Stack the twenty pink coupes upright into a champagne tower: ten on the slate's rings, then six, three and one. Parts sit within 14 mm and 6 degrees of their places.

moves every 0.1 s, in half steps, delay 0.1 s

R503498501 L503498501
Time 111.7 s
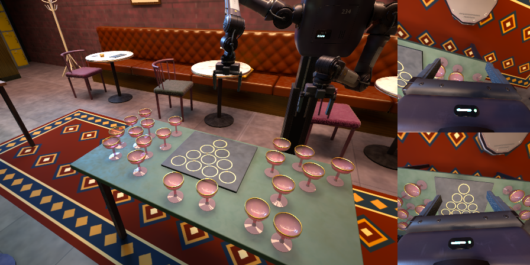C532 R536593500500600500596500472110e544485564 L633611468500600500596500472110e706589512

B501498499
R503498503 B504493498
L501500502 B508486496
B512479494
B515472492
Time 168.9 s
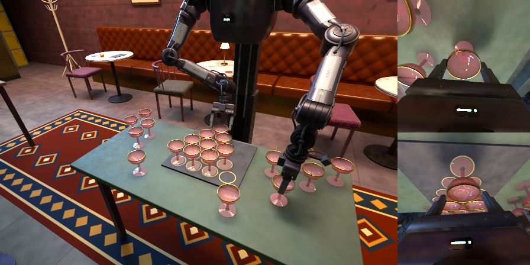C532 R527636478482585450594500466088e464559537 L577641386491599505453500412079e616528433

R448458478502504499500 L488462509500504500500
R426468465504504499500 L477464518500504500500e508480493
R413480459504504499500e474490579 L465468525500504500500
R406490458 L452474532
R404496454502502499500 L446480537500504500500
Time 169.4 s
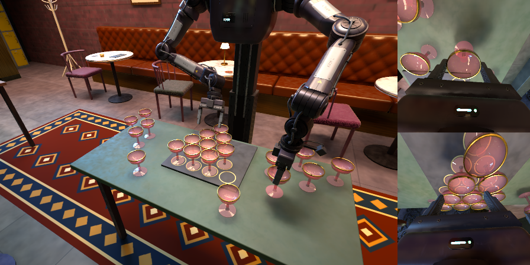C532 R509627468481587454593500463097e456555549 L571633390491599505450500413079e620524432

R404500454504504499500 L442486538
R402500455504504499500 L440490539500504500500
R404498454502504499500 L439494542501504502500
R403498452502504499500e514512492 L439496542501504502500
R404500454504504499500e513510478 L438496540500504500500
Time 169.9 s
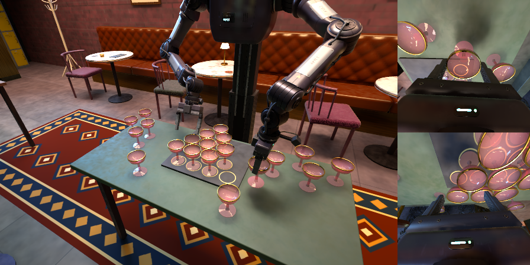C532 R480628454481588457591500459097e460557560 L553631401491599506447500415079e615525431

R404500454503504497500e510510466 L440498539500504500500
R404500454503504497500 L440500539500504500500
R406502454 L443502540500504500500
R406502454502502499500 L446502537500504500500
R407504455504504499500 L458506530
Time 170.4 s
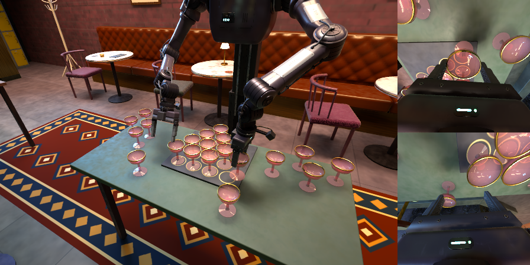C532 R453629441481590461590500457097e461558549 L536631411491599506444500417079e604529432

R409506455504504499500 L468508522500502500500
R416510458502504499500 L482510514
R428512464503504501500 L492508507498502501500
R450514477 L500504504
R474512489 L501498504
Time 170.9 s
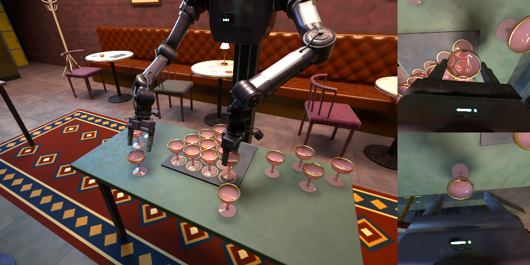C532 R433632430481591464589500454097e459555535 L531634414492599505443500418079e600531433

R491506499500500500500
hold
R501498504
hold
hold
hold
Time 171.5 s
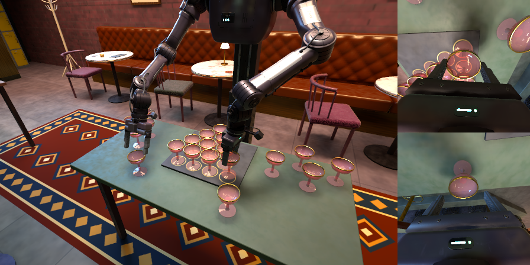C532 R431634430481591464589500454097e459554531 L531634414491599506443500418079e600531433

R503498501 L503498501
L504498500
hold
hold
hold
R499514498 L500508504
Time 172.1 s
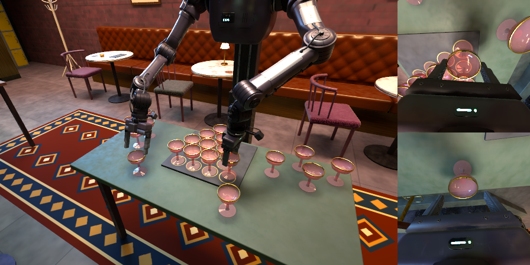C532 R431634429481591464589500454097e459554531 L532634414491599506443500418079e600531433

R498530494 L497520508
R500534494 L497524508
R499532498500500500474 L498518505
R503522501 L501510504
R501508502 L501504504500500500510
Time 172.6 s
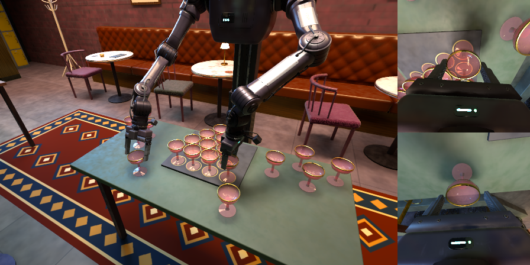C532 R430642428481592464589500454097e461553526 L531640415492599506443500418079e598533434

L501500504500500500509
hold
hold
hold
hold
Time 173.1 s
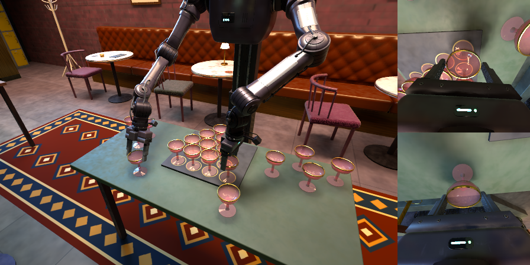C532 R430643428481591464589500454079e462553526 L531640415492599506443500418088e597533434

R503496501500500500490
R503488503 L503490501
R503472503 L503480501501500502500
R503450503 L507464501501498504500e513482488
R509428505 L515454505503496503509
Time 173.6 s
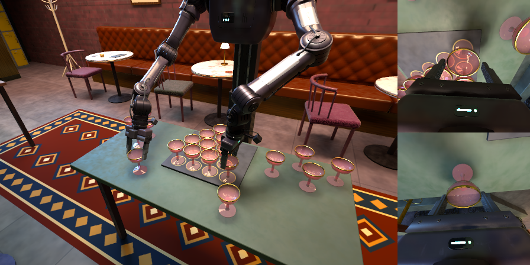C532 R430639428482592464589500454079e461553527 L531637415491599506443500418088e598533434

R521414509e484498526 L533454508503496503500
R538410513 L552460512504496505500
R556416516 L572468512502496506500
R571428521 L586478515502496506500
R585442524 L591488518504494505500
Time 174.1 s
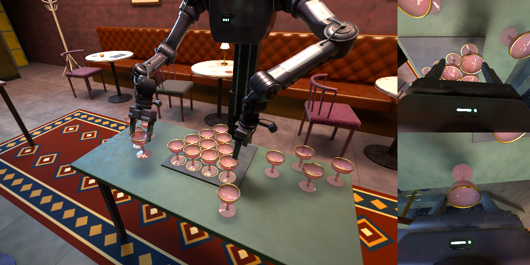C532 R440617431481591464589500454079e459555536 L544627417487599508446500416088e615527432

R592456526 L590492516504494505500
R595470529 L588498516504496505500
R598480530 L588504516504496505500
R598486530 L587510517504496505500
R596492531 L584514516502496506500
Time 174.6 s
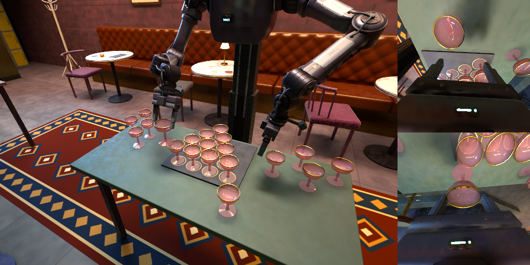C532 R465608438481591464589500454079e468562542 L569626421482598511450500413097e638521439

R589498529 L568522514502496506500
R576504523 L548530511501496504500
R552508516 L526528505501496502500
R526510511 L508520503501498502500
R509506507 L499510503
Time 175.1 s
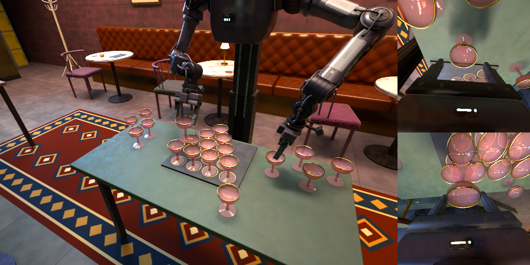C532 R485608444481591464589500454079e473564546 L583633423477597512453500412097e648518445

hold
hold
hold
R501498502
hold
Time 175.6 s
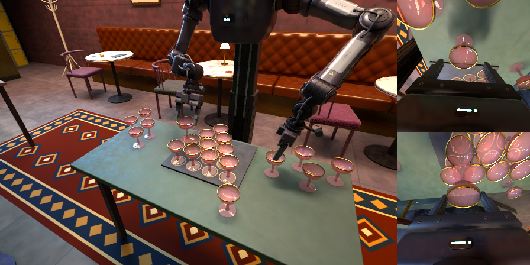C532 R486609444481591464589500454079e472564547 L583634423477597512453500412097e648519445

hold
L497498503
hold
hold
hold
R499510503 L493514505
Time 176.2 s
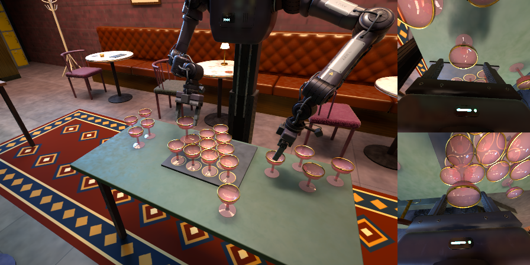C532 R486609444481592464589500454079e472564547 L582634424477597512453500412097e648519445

R499522503 L488530509
R496522501 L488536509e477520490
R498518501498500501500 L493532505500500500474
R500512504 L497520503
R500504504500500500510 L500510504
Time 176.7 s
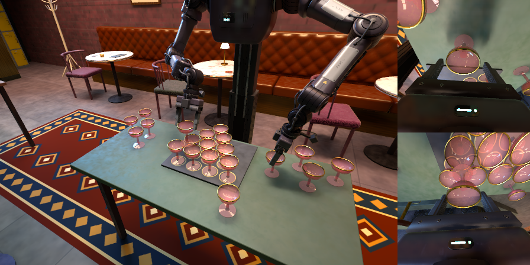C532 R486615444481591464589500454079e468562546 L580642425477597512453500412097e644523444

R500500504500500500509
hold
L499498503
hold
hold
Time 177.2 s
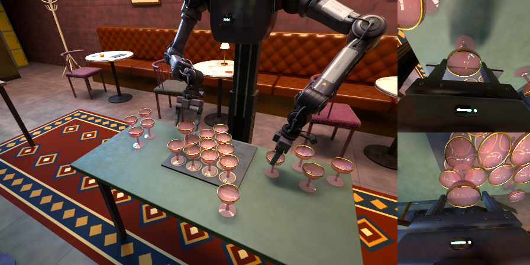C532 R486615444481591464589500454088e467561547 L580643425477597512453500412078e643524444

R501498502 L499496503500500500491
R501488502 L499488503
R499474503 L499476503
R492456507 L496456501
R482446514500500500509 L493434503
R463454526e542516513 L479420506
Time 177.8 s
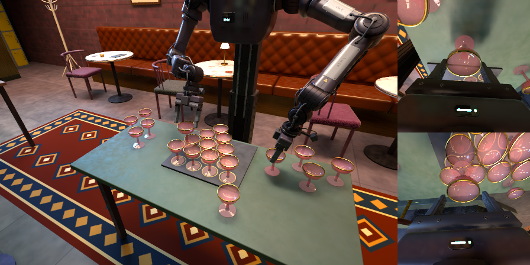C532 R485609444481591464589500454088e471564547 L580638425477596512453500412078e645521444

R441470536 L462416509
R421488545 L444424510
R409500552 L429434511
R403504554e493496535 L417444514
R406506555e481492533 L413454515
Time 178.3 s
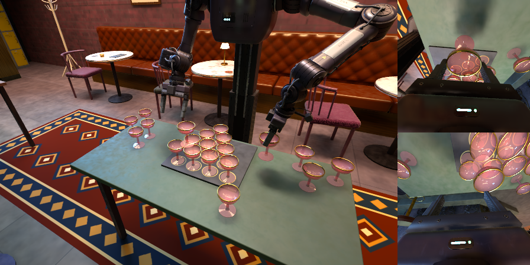C532 R468603454481591464589500454097e479566556 L568618426477597512453500412078e645516442

R407510554e474486536 L410464517
R409514553e468482539 L410472517
R409518553e465476542 L407478516
R409524552e465474542 L405484516
R412532550 L403488515
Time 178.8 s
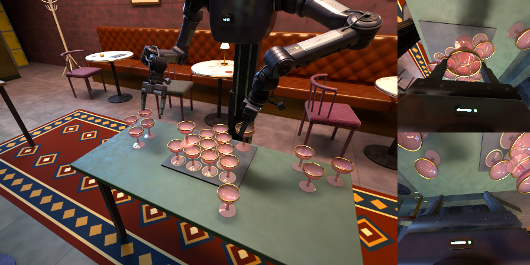C532 R440607470481591464589500454097e470561570 L541609430477597512453500412078e625522433

R416542549 L405490516e410512480
R425556545 L405492516
R436568539 L409496515
R454574529 L417500514
R473572519 L432502512
